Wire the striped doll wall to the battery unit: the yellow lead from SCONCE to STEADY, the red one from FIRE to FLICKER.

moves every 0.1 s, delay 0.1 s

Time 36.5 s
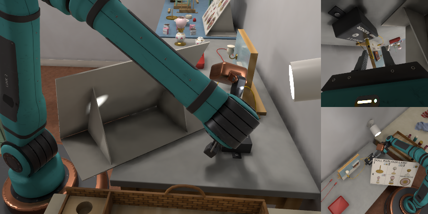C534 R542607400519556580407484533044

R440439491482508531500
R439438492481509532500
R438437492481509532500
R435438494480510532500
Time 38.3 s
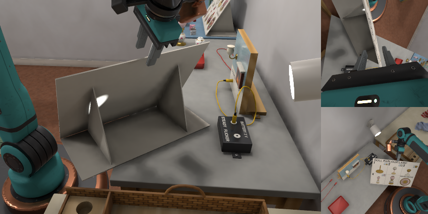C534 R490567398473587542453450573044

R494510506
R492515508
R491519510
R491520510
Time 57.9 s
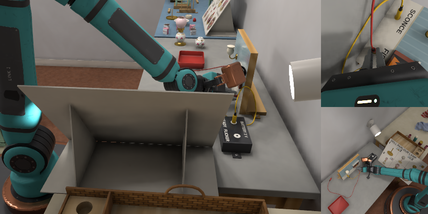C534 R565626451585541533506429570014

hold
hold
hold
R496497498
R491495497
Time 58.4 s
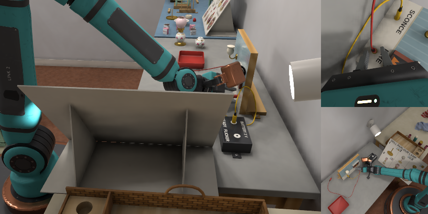C534 R564626451585541533506429570034

R483491495
R475487496498498500500
R471484505494493500500
R470482518489487499500
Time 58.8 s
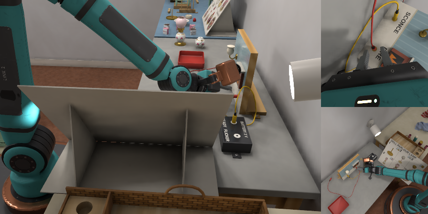C534 R558622451584541534504431572034

R474485537482479499500
R478488552477472499500
R482493563474468499500
R485497567473465499500
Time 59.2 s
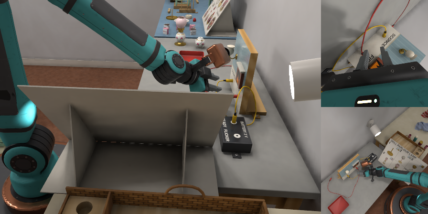C534 R550618465574550546482450584034

R489501568473464499500
R492503567473464500500
R497504565474464501500
R501504562473465502500
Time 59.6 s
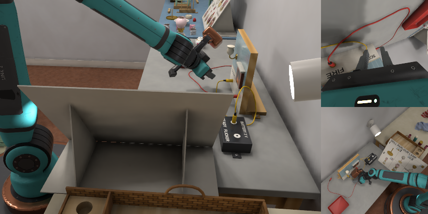C534 R547619488554565554447476582034

R506505558472466503500
R512505553470467504500
R520505547468469505500
R527504539465471505500
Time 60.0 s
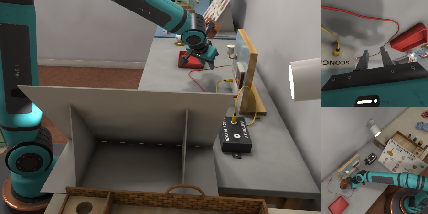C534 R551621506531584545420498560034

R535503531463473505500
R541501525462475504500
R547498519462476504500
R551496514462477505500
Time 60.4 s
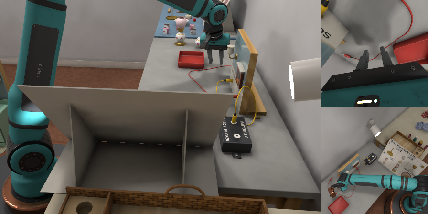C534 R563622516517598512406513530034

R555494507462476506500
R558493501463475507500
R558492495467474507500
R555492490472474508500
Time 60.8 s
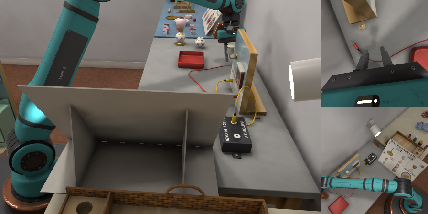C534 R582621518512596475401512496034

R545493487479478508500
R533495488485483506500
R520497491491489504500
hold
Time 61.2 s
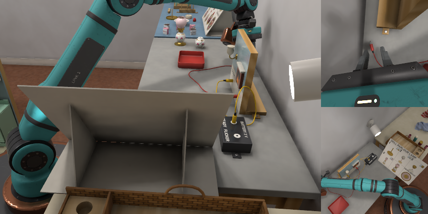C534 R595619515512590459404501474034

R503498497
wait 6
R499498499
hold
hold
R500502498500498500500
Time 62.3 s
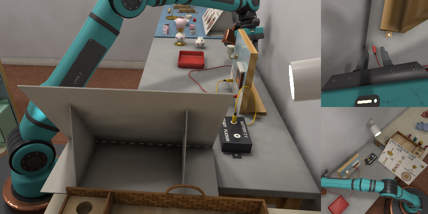C534 R596619514512590458404500472034

R501508498500496500500
R503517498500492500500
R504525498500489500500
R504528497500489500500
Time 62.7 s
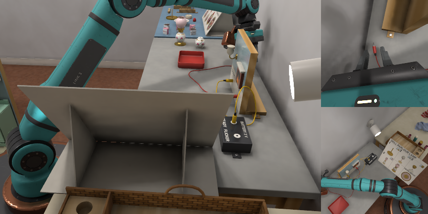C534 R597624513515590459406500465034

R503526498500492499500
R501521498500495499500
R500515499
R500509499501499500500
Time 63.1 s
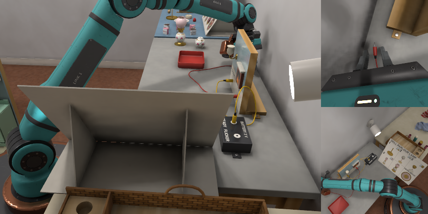C534 R598632513519590460409500458034

R499505500
hold
R499500500
hold
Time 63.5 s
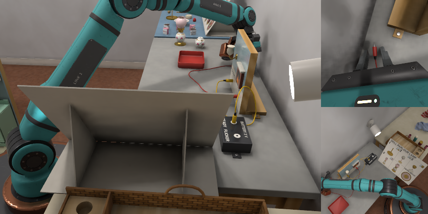C534 R598634513519590460409500458034

R499498499500500500466
R499498499
hold
hold
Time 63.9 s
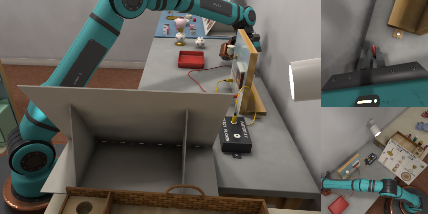C534 R598634513519590460409500458011

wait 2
R499492499
R498486499
R495475500501502498500
R489467501502505496500
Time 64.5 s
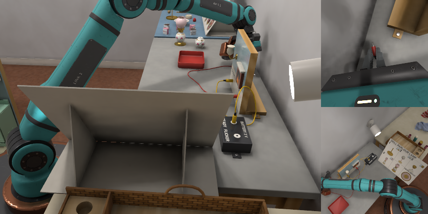C534 R598632513519590460409500458011

R475465501505511491500
R460469500509517486500
R445477495514524480500
R436483489517528476500
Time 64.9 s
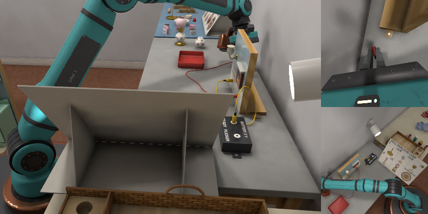C534 R589622513524590463405513471011

R433487478520530474500
R435489467522531474500
R442489453524531473500
R450488444524530473500
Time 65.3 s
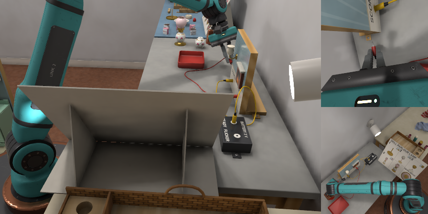C534 R568618506539588472410543510011

R460486434523529472500
R468484428523528473500
R475482423522528473500
R481481419521527473500
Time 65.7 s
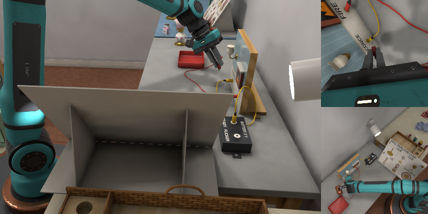C534 R556613484558579479437559551011

R486479417520526474500
R489478416520526475500
R492477415519526476500
R493478414519527476500
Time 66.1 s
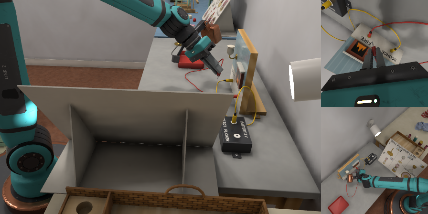C534 R551607457572565477474556579011

R495479413519527477500
R497481413519528477500
R500487413520529477500
R503496414520529477500
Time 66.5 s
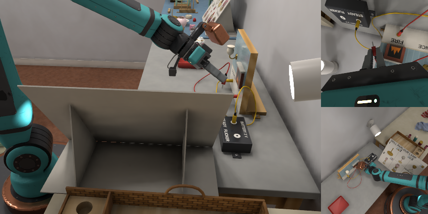C534 R550601429579552467513538592011

R507506421520527479500
R509514431519524482500
R509517448515518487500
R508515464511513491500
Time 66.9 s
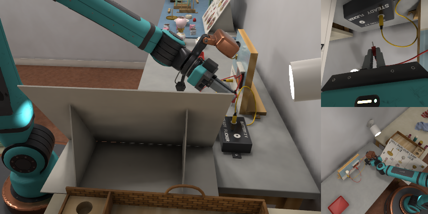C534 R552604404578544455545509589011

R505509480506507495500
hold
hold
hold
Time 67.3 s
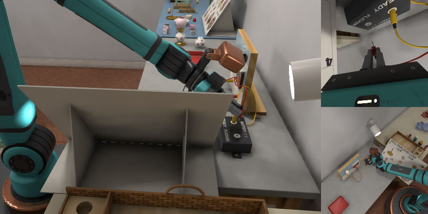C534 R554607397577543452553500585011

hold
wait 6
R499502500
R499507500
R499514500
